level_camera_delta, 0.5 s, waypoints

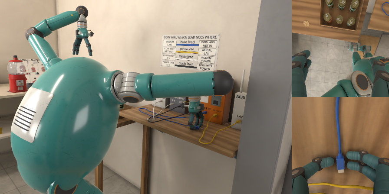R 275 388 1020, 13 99 -6, 60 -3 80, 24, tips 0 -21 129, 12 20 130, -12 20 130. L -384 42 1315, 0 100 0, 79 0 -61, 126, tips 0 75 145, 12 -74 147, -12 -74 147. Base. Camera 1209, 1 22 97, 100 -4 0

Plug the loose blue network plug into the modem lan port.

R499502501500500500488t500506500i500493500m500492500 L500500500 B500500500
